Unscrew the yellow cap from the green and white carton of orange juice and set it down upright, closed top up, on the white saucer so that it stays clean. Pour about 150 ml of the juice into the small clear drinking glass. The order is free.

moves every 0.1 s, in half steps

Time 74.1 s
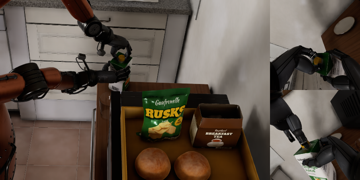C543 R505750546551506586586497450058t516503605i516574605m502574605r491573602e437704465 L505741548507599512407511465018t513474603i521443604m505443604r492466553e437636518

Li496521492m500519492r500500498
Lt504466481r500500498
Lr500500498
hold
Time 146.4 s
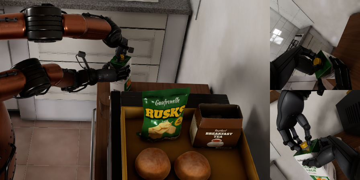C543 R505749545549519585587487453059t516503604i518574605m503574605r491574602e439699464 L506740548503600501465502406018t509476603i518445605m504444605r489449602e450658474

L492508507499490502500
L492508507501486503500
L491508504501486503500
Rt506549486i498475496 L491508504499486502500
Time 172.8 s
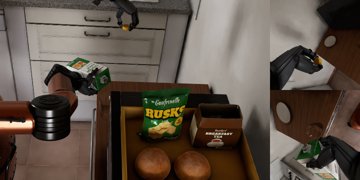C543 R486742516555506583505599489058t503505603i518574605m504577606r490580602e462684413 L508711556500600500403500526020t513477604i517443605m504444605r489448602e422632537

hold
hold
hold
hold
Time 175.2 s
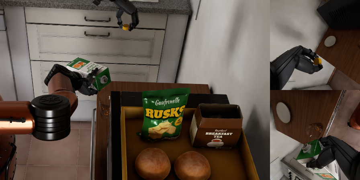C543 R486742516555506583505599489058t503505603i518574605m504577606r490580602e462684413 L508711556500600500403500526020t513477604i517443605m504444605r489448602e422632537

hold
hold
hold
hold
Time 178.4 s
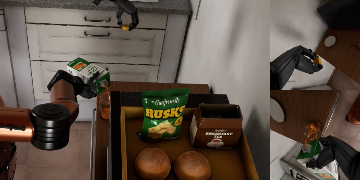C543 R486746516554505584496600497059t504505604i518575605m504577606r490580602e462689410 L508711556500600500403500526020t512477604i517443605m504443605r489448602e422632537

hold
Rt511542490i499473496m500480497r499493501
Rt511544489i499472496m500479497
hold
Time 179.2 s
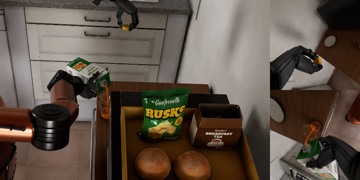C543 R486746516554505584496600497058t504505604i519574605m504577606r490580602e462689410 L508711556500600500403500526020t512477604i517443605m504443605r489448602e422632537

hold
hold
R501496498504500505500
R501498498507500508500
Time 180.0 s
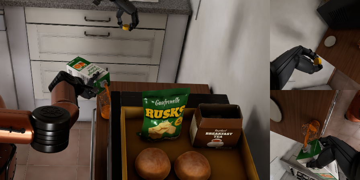C543 R486746516554504584492600500058t504505604i519574605m504577606r490580602e462690409 L508711556500600500403500526020t512477604i517443605m504443605r489448602e422632537

hold
hold
hold
R498498499504500502500
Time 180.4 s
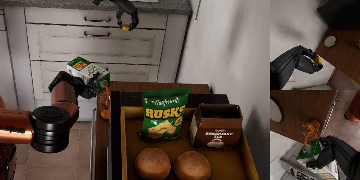C543 R486746516554504584492600500058t504505604i519574605m504577606r490580602e462690409 L508711556500600500403500526020t514477604i517443605m504443605r489448602e422632537

R498498499504500505500
hold
hold
hold
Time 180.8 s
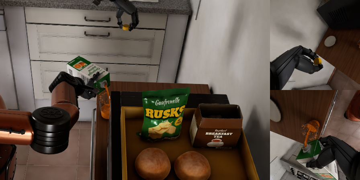C543 R486746516554504584491600501058t504505604i519574605m504577606r490580602e462690408 L508711556500600500403500526020t514477604i517443605m504443605r489448602e422632537

Lt500487496
hold
hold
hold
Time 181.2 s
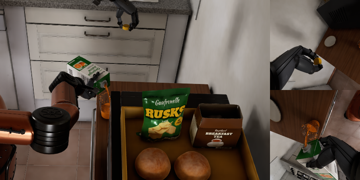C543 R486746516554504584491600501058t504505604i519574605m504577606r490580602e462690408 L508711556500600500403500526020t513477604i517443605m504443605r489448602e422632537

R500498500504500502500
R500498500504500505500
hold
hold
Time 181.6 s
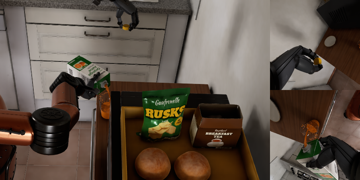C543 R486746516554504584490599502058t504505604i519574605m504577606r490580602e462691408 L508711556500600500403500526020t513477604i517443605m504443605r489448602e422632537

hold
hold
hold
hold
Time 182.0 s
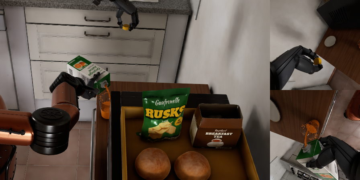C543 R486746516554504584490599502058t504505604i519574605m504577606r490580602e462691408 L508711556500600500403500526020t513477604i517443605m504443605r489448602e422632537

hold
R499498497504500505500
R499498497506500505500
hold
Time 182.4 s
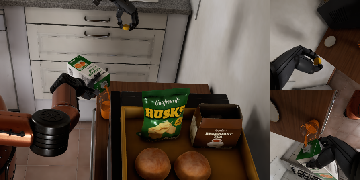C543 R486746516554503584488599504058t504505604i519574605m504577606r490580602e462691407 L508711556500600500403500526020t513477604i517443605m504443605r489448602e422632537

hold
hold
hold
hold
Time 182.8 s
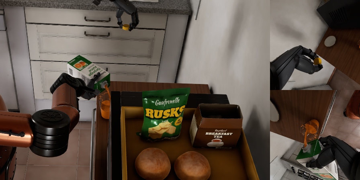C543 R486746516554503584488599504058t504505604i519574605m504577606r490580602e462692407 L508711556500600500403500526020t513477604i517443605m504443605r489448602e422632537

hold
hold
R497494501493500492500
R496490503485500481500
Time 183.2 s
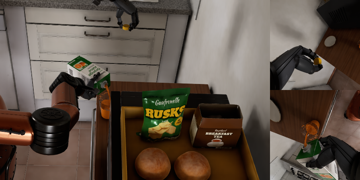C543 R486746516554504584493600500058t505505604i519574605m504577606r490580602e462691408 L508711556500600500403500526020t513477604i517443605m504443605r489448602e422632537

R496490503482500478500
R497492501481500479500
R497490501481500479500
R498488499481500479500
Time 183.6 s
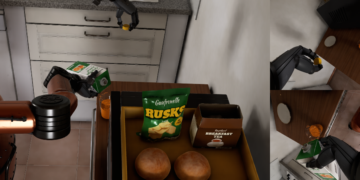C543 R486745516555508583510598484058t504505604i519574605m504577606r490580602e462685414 L508711556500600500403500526020t513477604i517443605m504443605r489448602e422632537

R498490499482500478500
R498494499484500478500
R498496499490500488500
hold
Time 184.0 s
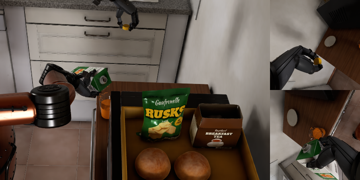C543 R485744516556509583523594474058t503505603i519574605m504577606r490580602e461681420 L508711556500600500403500526020t513477604i517443605m504443605r489448602e422632537

hold
R500496500502500501500 Lt502487496m499505498
hold
hold
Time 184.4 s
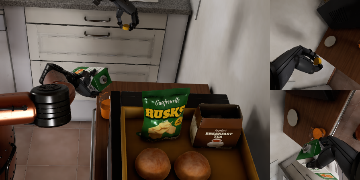C543 R486744517556509582523594474058t503505603i519574605m504577606r490580602e461681421 L508711556500600500403500526020t513477604i517443605m503444605r489448602e422632537

hold
hold
hold
hold
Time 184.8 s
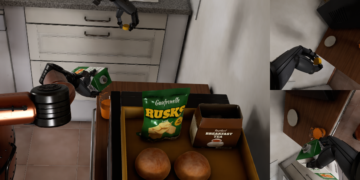C543 R486744517556509582523594474058t503505603i519574605m504577606r490580602e461681420 L508711556500600500403500526020t513477604i517443605m503444605r489448602e422632537

hold
hold
hold
hold
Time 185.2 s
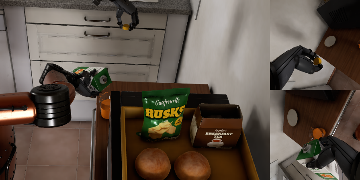C543 R486744517556509582523594474058t503505603i519574605m504577606r490580602e461681420 L508711556500600500403500526020t513477604i517443605m503444605r489448602e422632537

hold
hold
hold
Lt500487496
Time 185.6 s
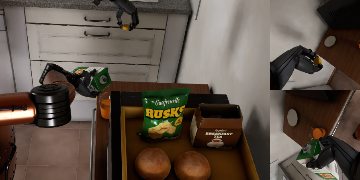C543 R486744517556509582523594474058t503505603i519574605m504577606r490580602e461681420 L508711556500600500403500526020t513477604i517443605m503444605r489448602e422632537

hold
hold
hold
hold
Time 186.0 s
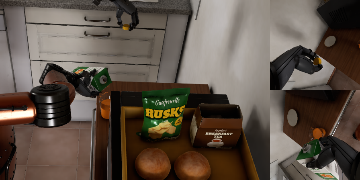C543 R486744517556509582523594474058t503505603i519574605m504577606r490580602e461681420 L508711556500600500403500526020t512476604i517443605m503444605r489448602e422632537

hold
hold
hold
hold
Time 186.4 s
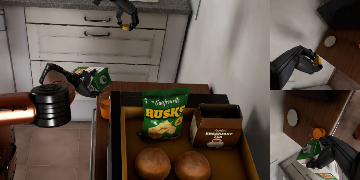C543 R486744517556509582523594474058t503505603i519574605m504577606r490580602e461681420 L508711556500600500403500526020t512476604i517443605m503444605r489448602e422632537

hold
hold
hold
hold
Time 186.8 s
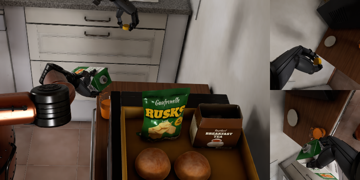C543 R486744517556509582523594474058t503505603i519574605m504577606r490580602e461681420 L508711556500600500403500526020t512476604i517443605m503444605r489448602e422632537

hold
hold
hold
hold
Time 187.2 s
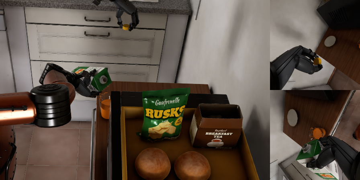C543 R486744517556509582523594474058t503505603i519574605m504577606r490580602e461681420 L508711556500600500403500526020t512476604i517443605m503444605r489448602e422632537

R503498495510500512500
R506500492520500523500
R506504492523500525500
R503506495523500525500
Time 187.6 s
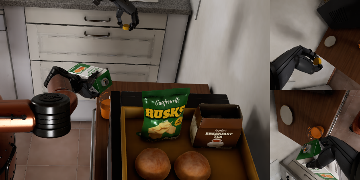C543 R487745515555507583510598485058t503505603i519574605m504577606r490580602e462684415 L508711556500600500404500526020t512476604i517443605m503444605r489448602e422632537

R499504497522500527500
R501502498524500528500
R502502496525500526500
R502504496521500524500
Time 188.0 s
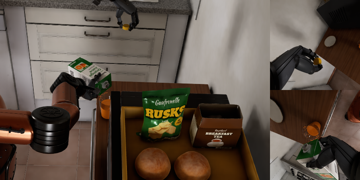C543 R487746515554504584491600502058t504505604i519574605m504577606r490580602e462689408 L508711556500600500403500526020t512476604i517443605m503444605r489448602e422632537

R499502497514500516500
hold
hold
hold
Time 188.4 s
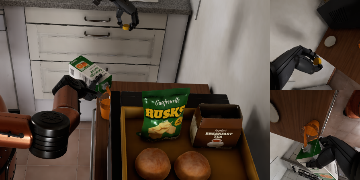C543 R487746515554503584486599505058t505505604i519574605m504577606r490580602e462691405 L508711556500600500403500526020t512476604i517443605m503444605r489448602e422632537

hold
R497492501492500489500
R496490503481500479500
R496490503479500476500e501480530
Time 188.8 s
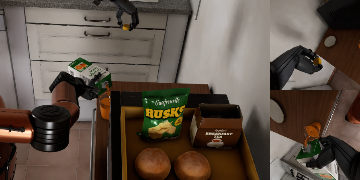C543 R487746515554505584497600496058t505504604i519574605m504577606r490580602e462689408 L508711556500600500404500526020t512476604i517443605m503444605r489448602e422632537

R496490503479500476500
R496490503480500474500
R495490502480500474500
R495490502479500476500
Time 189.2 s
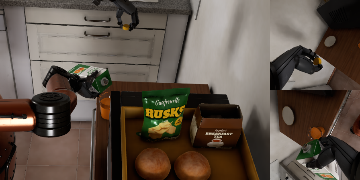C543 R486744516555508583517596479058t504505603i519574605m504577606r490580602e462684416 L508711556500600500404500526020t512476604i517443605m503444605r489448602e422631537

R496492503481500479500
R497496501488500487500
hold
hold
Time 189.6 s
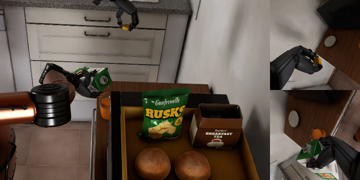C543 R486744516556510582525592471058t503505603i519574605m504577606r490580602e461681421 L508711556500600500404500526020t512476604i517443605m503444605r489448602e422631537

hold
hold
R497496501499500497500
R496494503496500494500
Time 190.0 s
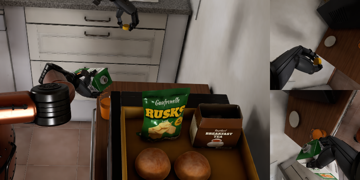C543 R486744516556510582527591470058t503505603i519574605m504577606r490580602e461681421 L508711556500600500403500526020t512476604i517443605m503444605r489448602e422631537

R494492504490500488500
R494488504486500484500
R493486505482500478500
R492486507478500473500
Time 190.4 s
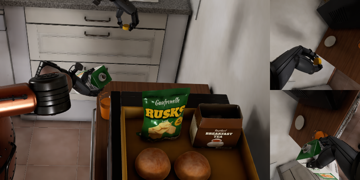C543 R485742517558512581540582459058t503505603i518574605m504577606r490580602e460678427 L508711556500600500403500526020t512476604i517443605m503444605r489448602e422631537

R494484512478500473500
R499482520478500473500
R506480532479496471500
R515480546479494471500
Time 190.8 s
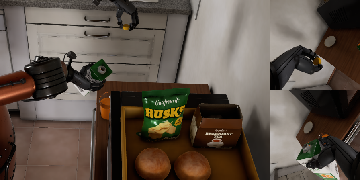C543 R486739523559513580558562447058t503505603i518574605m504577606r490580602e456675439 L508711556500600500403500526020t512476604i517443605m503444605r489448602e422631537

R523480557479492471500
R527480566481492472500
R533482564481490470500
R534486556481490470500
